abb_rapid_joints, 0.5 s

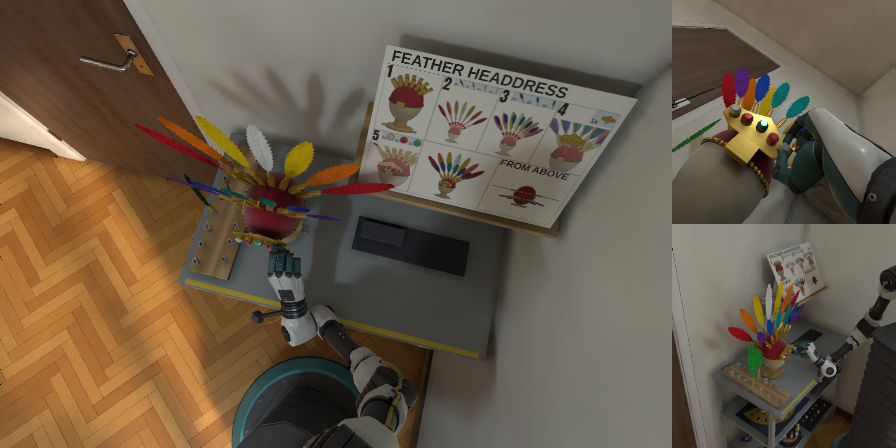R joints -12 19 62 -131 -83 138, 354 -422 185, 59 -81 4, 15 16 98, 5, tips 18 32 106, 18 60 109, 7 45 63, -10 43 56, -22 42 51. Torso joints 449. Base. Camera 115 -297 1171, 16 -23 -96, -80 -60 1
MoveAbsJ [-12.5,18.5,62.2,-131.1,-83.0,138.3], vmax, fine, tool0;
g_MoveTo 5.4;
Set_thumb [17.8,32.1,106.5];
Set_index [17.9,60.2,108.8];
Set_middle [6.6,45.0,62.7];
Set_ring [-9.9,42.9,55.9];
Set_little [-21.8,42.1,50.8];
Set_torso [448.8];
Set_base [0.0,0.0,0.0];

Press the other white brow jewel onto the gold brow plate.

MoveAbsJ [-12.4,18.5,62.0,-131.2,-83.1,138.4], vmax, fine, tool0;
g_MoveTo 12.1;
Set_thumb [17.6,27.1,107.2];
Set_index [17.7,65.2,109.1];
Set_middle [6.6,45.0,62.6];
Set_ring [-10.0,43.0,55.7];
Set_little [-21.4,42.1,50.7];
